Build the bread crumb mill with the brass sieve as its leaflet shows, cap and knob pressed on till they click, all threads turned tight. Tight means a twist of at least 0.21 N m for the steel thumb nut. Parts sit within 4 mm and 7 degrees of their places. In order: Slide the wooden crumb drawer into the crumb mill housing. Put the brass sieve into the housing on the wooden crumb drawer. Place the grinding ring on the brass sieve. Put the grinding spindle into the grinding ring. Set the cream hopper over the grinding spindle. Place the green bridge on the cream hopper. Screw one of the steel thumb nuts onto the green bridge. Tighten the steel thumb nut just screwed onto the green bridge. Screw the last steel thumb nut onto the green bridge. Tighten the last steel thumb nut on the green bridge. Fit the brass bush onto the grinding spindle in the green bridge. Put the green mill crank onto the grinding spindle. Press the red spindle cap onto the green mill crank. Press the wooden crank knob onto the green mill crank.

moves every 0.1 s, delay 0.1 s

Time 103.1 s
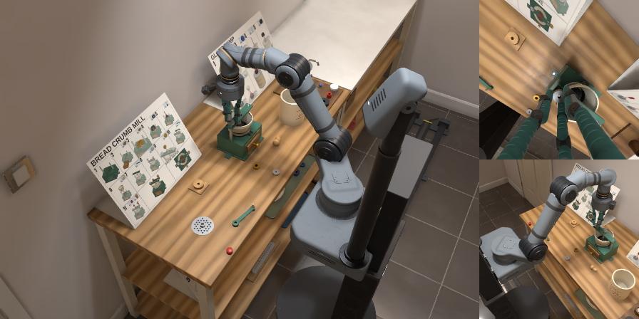C548 R489813581500600499439501579026e540730551

R500501499500559500500
R500501499500559500500
R500501499500558500500e501502501
R500501499500558501500
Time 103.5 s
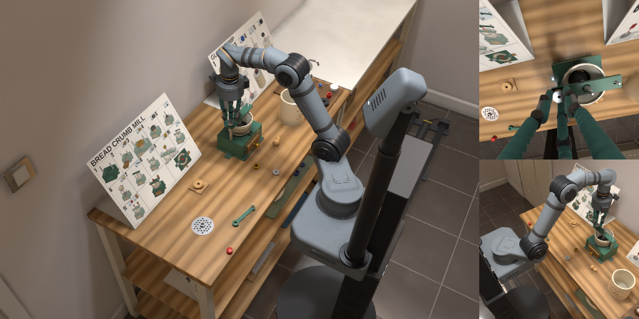C548 R489813581500600499524501597026e539730551

R500501499500555501500
R500501499500534500500
R500501499499511500500
R500501499499502500500
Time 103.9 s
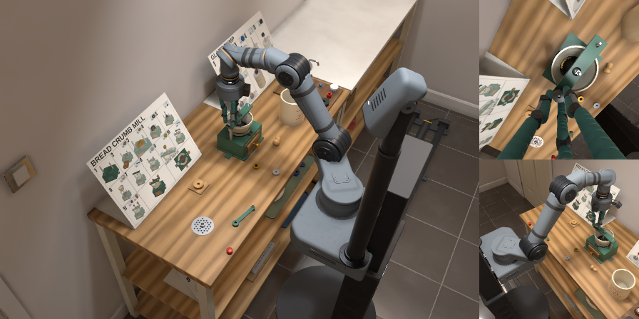C548 R489813581500600499569501572026e540730551

hold
hold
R500501499500500500510
hold
hold
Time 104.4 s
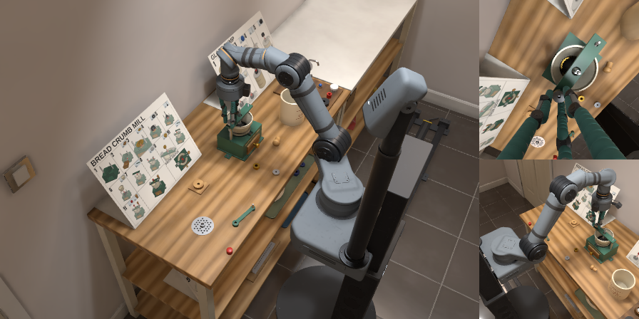C548 R489813581500600500570500571028e540730551

R500500501
R500500501500495500500
R500500501500475500500
R500500500500453500500
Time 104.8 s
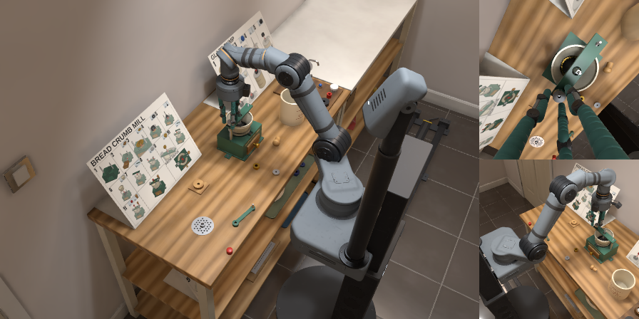C548 R489813581500600499564500577036e539730551

R500500500500443500500
R500500500500441500500
R500500500500442500500
R500500500500442500500
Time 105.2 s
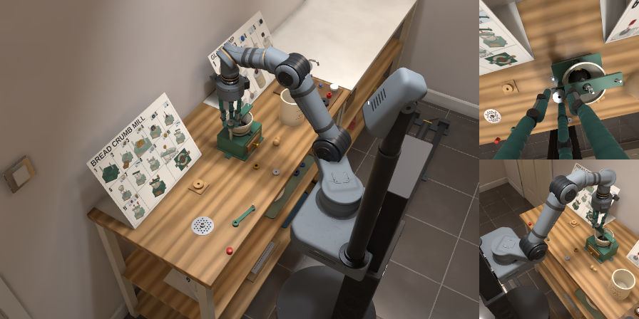C548 R489813581500600499484501599036e539730551

R500500500500441500500
R500499500500441500500e501504502
R500500500500442500500
R500500500500442500500
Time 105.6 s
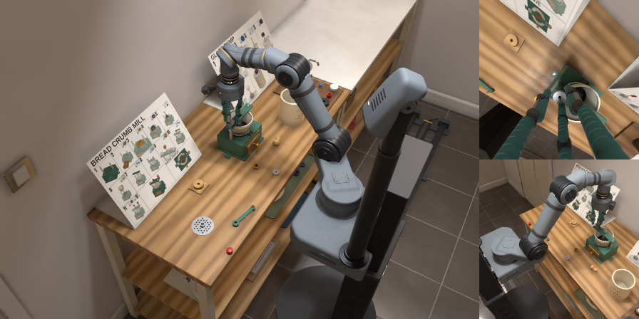C548 R489813581500600499413500549036e540731551

R500500500500442500500
R500500500500442500500
R500500501500441500500
R500500500500441500500
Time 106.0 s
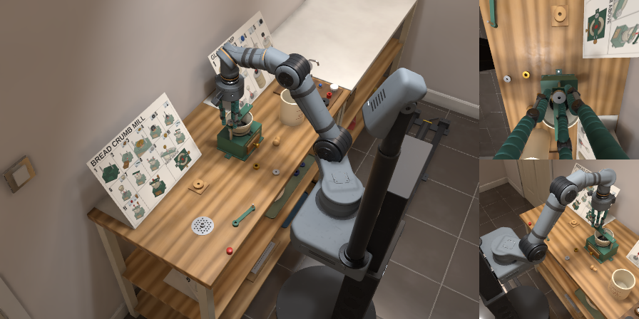C548 R489813581500600499407499463036e540731551

R500500500500442500500
R500500500500442500500
R500500500500442500500
R500500500500442500500e501503501
